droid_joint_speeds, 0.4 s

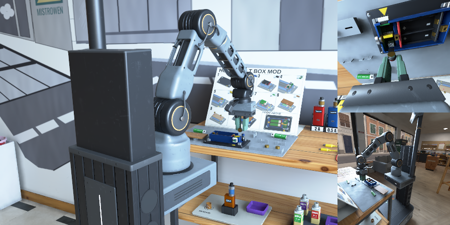R joints 4 22 112 0 46 -15, 477 -32 910, 0 0 -100, -18 98 0, 17. Torso joints 468. Base. Camera -756 -711 1281, 74 64 -21, 65 -76 -3

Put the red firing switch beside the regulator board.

[0.00, 0.01, 0.00, 0.00, -0.01, 0.00, 0.88, 0.000, 0.000, 0.000, 0.000]
